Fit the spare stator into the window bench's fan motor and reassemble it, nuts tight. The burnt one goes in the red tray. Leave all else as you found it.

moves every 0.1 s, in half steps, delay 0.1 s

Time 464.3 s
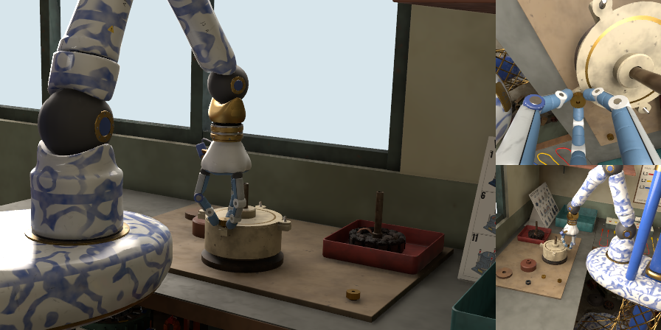C511 R492589581500600500600500497019t500482647i516507647m485510647e452461555

R500500500500582500500i480491489m520487488
R500500500500584500500t500515493i478493488m518485488
R500500500500584500500i477496488m516482488e483504518
R500500500500584500500t500515492i476498488m515479487
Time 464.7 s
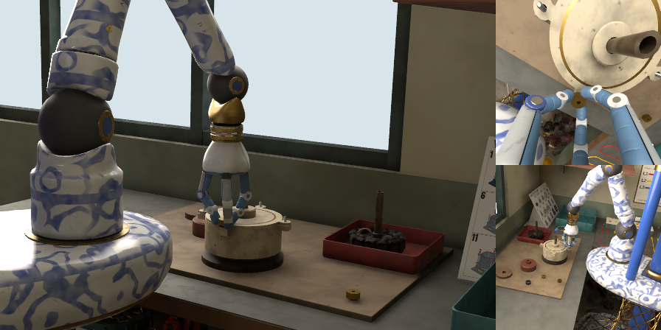C511 R491589581500600500581500441018t500484646i517502646m490514646e450461557

R500498500500584500500i476500489m512477488
R499498497500578500500i476502489m512475487
R499498497500550500500
Ri476503489m511474487
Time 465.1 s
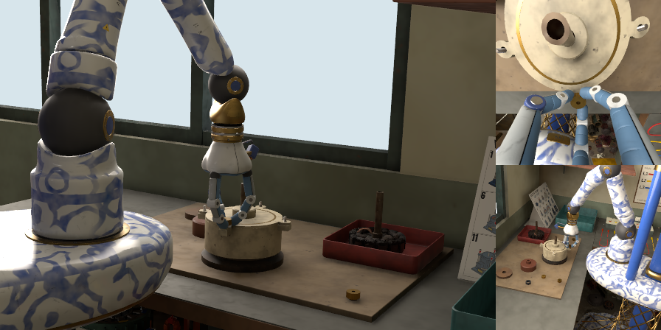C511 R492589581500600500541500409018t500484646i516502646m490514646e447462560

R498498499500504500500i476504489m510473487
Ri476505490
hold
Rt501512494i483500492m512481490
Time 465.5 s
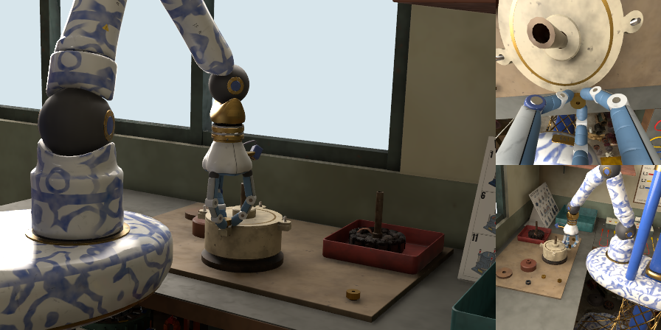C511 R492589581500600500539500408017t500483646i515504646m488514647e447462560

Rt500504498i494500498m504494497
R496500498500502500500t500499500i501499500m500501500
Rt500499500i501500500m499500500
R498498499t500498500i501501500m498500500
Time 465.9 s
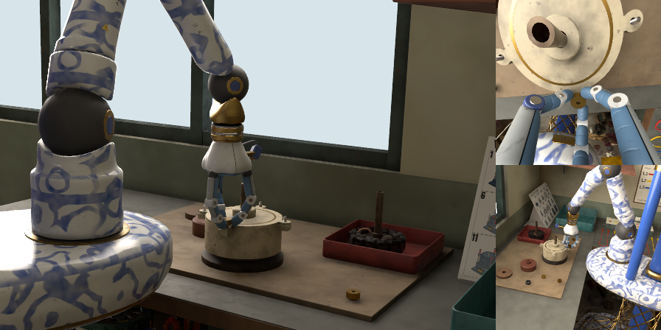C511 R492589581500600500538500407022t500482646i518503646m489516647e447462560

R498496499500502500500t500498500i501502500m497500500
R501490498t500495500i504505500m493501500
R501476498500492500500t500495500i505508500m492500500
R505466498500478500500t500496500i503508500m493498500
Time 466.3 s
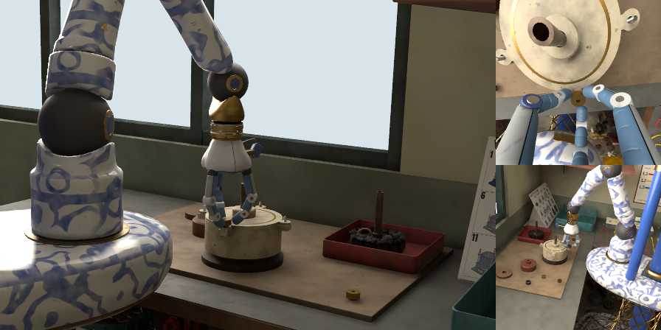C511 R492587581500600501539500408030t500477647i521508646m482516647e446461558

R520470488498454499500i501505500
R539478478497432501500t500499500m498498500
R561490468499420502500
R577500460499414502500
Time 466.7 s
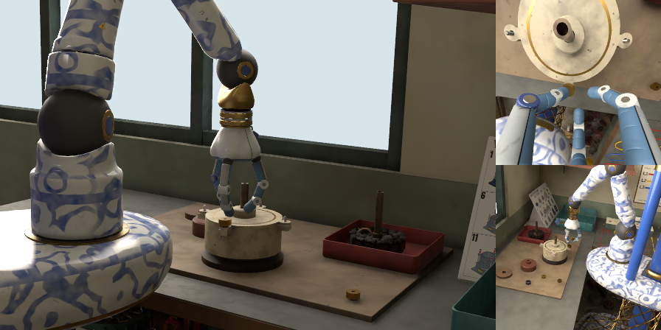C511 R499582577500600500575500433035t500475647i522513646m478513647e450460554

R587510454500412500500
R591518452500414500500
R592526450500414500500
R592532450500412500500
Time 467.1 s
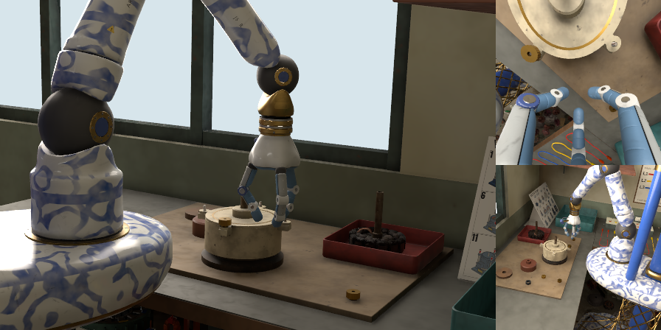C511 R518586567499600500599501490035t500475647i522513646m478513647e464464555

R591538452501412498500
R588542453501412498500
R582546454501414498500
R578548458501414498500
